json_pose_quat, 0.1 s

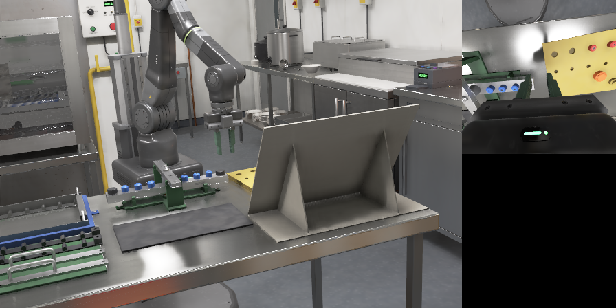R 446 75 109, 0 -1 -100, 19 98 -1, 31. Base. Camera 1858 -686 524, -85 47 -26, 50 86 -8
{"arm": {"position": [0.446, 0.075, 0.109], "rotation": [0.000, 0.096, 0.995, -0.003], "gripper": 0.031}, "base": [0.000, 0.000, 0.000]}

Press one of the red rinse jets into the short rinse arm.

{"arm": {"position": [0.444, 0.128, 0.098], "rotation": [0.000, 0.097, 0.995, 0.001]}}
